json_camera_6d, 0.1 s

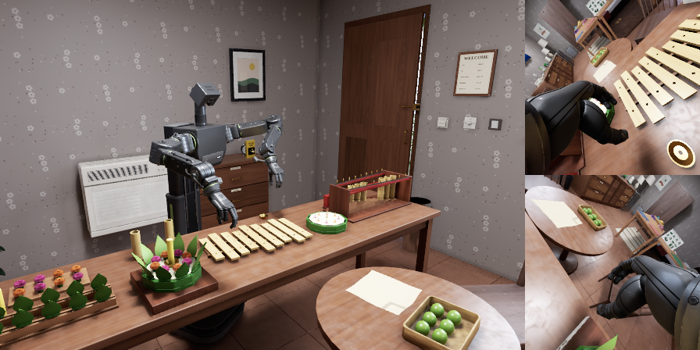R -130 174 1213, 1 97 25, 80 14 -58, 47, tips 12 10 105, 20 69 105, 6 69 105, -8 34 55, -18 33 50. L 66 52 1781, 1 97 26, -54 -21 82, 47, tips 12 -10 104, 20 -69 105, 5 -69 105, -8 -34 55, -18 -33 50. Base. Camera 1488, -1 -97 -25
{"right": {"position": [-0.130, 0.174, 1.213], "rotation": [0.598, -0.208, 0.774, 0.801, 0.138, -0.582], "gripper": 0.047, "thumb": [0.012, 0.010, 0.105], "index": [0.020, 0.069, 0.105], "middle": [0.006, 0.069, 0.105], "ring": [-0.008, 0.034, 0.055], "little": [-0.018, 0.033, 0.050]}, "left": {"position": [0.066, 0.052, 1.781], "rotation": [-0.842, 0.146, -0.520, -0.540, -0.210, 0.815], "gripper": 0.047, "thumb": [0.012, -0.010, 0.104], "index": [0.020, -0.069, 0.105], "middle": [0.005, -0.069, 0.105], "ring": [-0.008, -0.034, 0.055], "little": [-0.018, -0.033, 0.050]}, "base": [0.000, 0.000, 0.000]}

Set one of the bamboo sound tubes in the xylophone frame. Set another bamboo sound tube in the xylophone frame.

{"right": {"position": [-0.133, 0.175, 1.212], "rotation": [0.598, -0.212, 0.773, 0.801, 0.137, -0.582], "gripper": 0.047, "thumb": [0.012, 0.010, 0.105], "index": [0.020, 0.070, 0.105], "middle": [0.006, 0.069, 0.105], "ring": [-0.008, 0.034, 0.054], "little": [-0.018, 0.033, 0.050]}, "left": {"position": [0.064, 0.052, 1.779], "rotation": [-0.841, 0.149, -0.519, -0.540, -0.210, 0.815], "gripper": 0.047, "thumb": [0.013, -0.009, 0.104], "index": [0.020, -0.069, 0.105], "middle": [0.005, -0.069, 0.105], "ring": [-0.008, -0.034, 0.055], "little": [-0.018, -0.033, 0.049]}, "base": [-0.013, -0.024, 0.000]}
